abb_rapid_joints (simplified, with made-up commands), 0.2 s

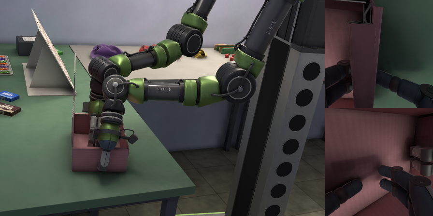R joints -27 22 62 -6 -81 -59, 560 91 23, 11 59 -80, -1 80 60, 22, tips 0 -31 130, 12 8 146, -12 8 146. L joints -10 10 77 -41 -85 -78, 555 217 9, 15 -1 -99, 6 100 0, 4, tips 0 2 127, 12 -20 129, -12 -20 129. Torso joints 688. Base. Camera 705 1233 650, -27 -88 -38, -96 24 13
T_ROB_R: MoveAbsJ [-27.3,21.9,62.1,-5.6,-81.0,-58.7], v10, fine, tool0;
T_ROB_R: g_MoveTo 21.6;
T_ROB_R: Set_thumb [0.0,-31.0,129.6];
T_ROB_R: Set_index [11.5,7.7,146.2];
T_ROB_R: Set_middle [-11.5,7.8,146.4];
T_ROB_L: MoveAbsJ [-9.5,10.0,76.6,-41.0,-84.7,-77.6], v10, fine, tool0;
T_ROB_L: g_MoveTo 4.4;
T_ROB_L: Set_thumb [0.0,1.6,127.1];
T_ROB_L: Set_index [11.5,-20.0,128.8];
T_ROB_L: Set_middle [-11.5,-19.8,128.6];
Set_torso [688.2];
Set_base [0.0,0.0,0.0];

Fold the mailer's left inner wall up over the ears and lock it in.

T_ROB_R: MoveAbsJ [-27.2,21.9,60.3,-4.6,-79.0,-58.8], v40, fine, tool0;
T_ROB_R: g_MoveTo 36.1;
T_ROB_R: Set_thumb [0.0,-45.5,134.4];
T_ROB_R: Set_index [11.5,7.2,145.6];
T_ROB_R: Set_middle [-11.5,7.1,145.9];
T_ROB_L: MoveAbsJ [-9.8,10.2,76.7,-40.9,-84.9,-77.5], v10, fine, tool0;
T_ROB_L: g_MoveTo 0.0;
T_ROB_L: Set_thumb [0.0,-10.5,119.8];
T_ROB_L: Set_index [11.5,-14.0,126.8];
T_ROB_L: Set_middle [-11.5,-13.8,126.6];
Set_base [0.1,-0.2,0.0];
